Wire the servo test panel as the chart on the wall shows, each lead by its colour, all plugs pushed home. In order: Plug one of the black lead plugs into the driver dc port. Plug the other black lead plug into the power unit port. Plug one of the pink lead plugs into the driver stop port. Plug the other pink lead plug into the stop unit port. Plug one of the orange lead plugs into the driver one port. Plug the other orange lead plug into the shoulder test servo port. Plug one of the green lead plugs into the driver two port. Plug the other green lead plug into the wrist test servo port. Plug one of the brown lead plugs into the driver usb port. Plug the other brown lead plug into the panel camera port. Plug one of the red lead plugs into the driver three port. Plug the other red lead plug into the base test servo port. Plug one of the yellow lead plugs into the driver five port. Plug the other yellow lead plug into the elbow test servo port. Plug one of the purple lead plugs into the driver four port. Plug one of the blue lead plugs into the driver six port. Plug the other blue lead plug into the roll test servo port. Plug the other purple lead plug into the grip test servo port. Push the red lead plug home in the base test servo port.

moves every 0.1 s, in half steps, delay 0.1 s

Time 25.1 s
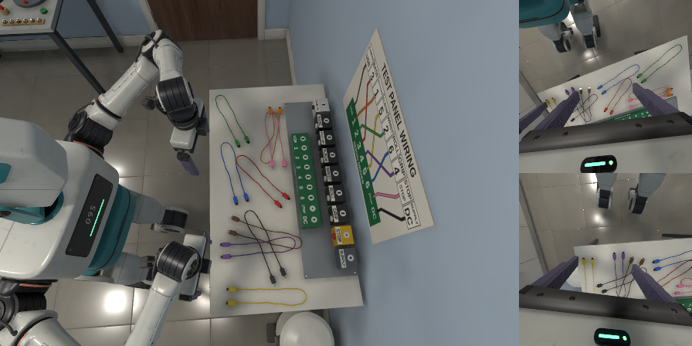C570 R458712256500600500517500599128e423668194 L456686335500600500516500599128e432653398

hold
R500494500 L500494500
R500482500e500482500 L500482500e500482500
R500466500e500464500 L500466500e500464500
R500454500e500454500 L500454500e500454500
R500448500e499452502 L500448500e501452498
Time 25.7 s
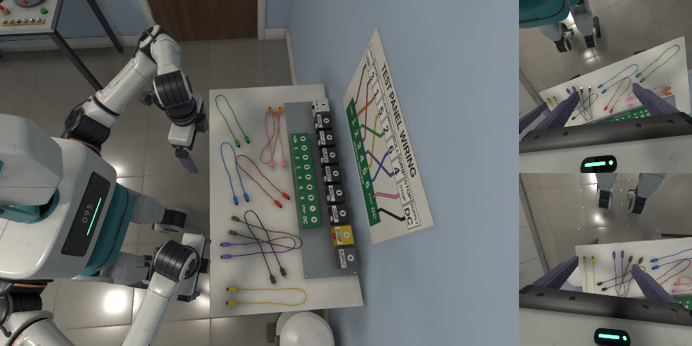C570 R458706256500600500517500599128e423664194 L456681335500600500516500599128e432649398

R500450500e499454502 L500450500e501454498
R500456500e500458500 L500456500e500458500
R500464500e500462500 L500464500e499460502
R500476500e501468498 L500476500e499468504
R500490500 L500490500
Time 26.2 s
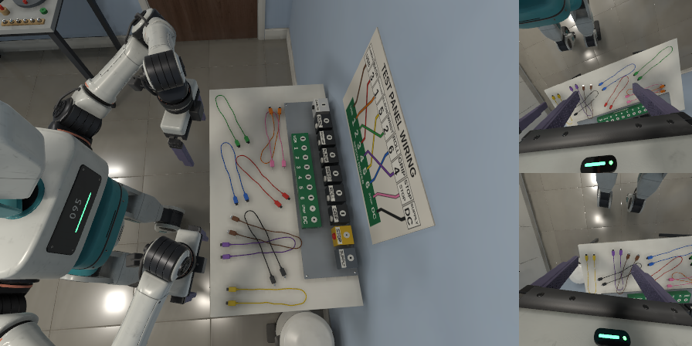C570 R458694256500600500517500599128e423651194 L456669335500600500516500599128e431637397

hold
hold
hold
hold
hold
B500500504
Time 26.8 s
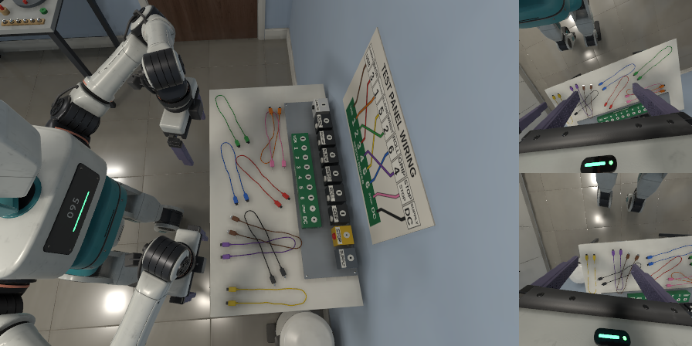C570 R458693256500600500517500599128e423649194 L456668335500600500516500599128e431635398

B501500509
B502500515
B503500521
B504500527
R499500502 B504500532
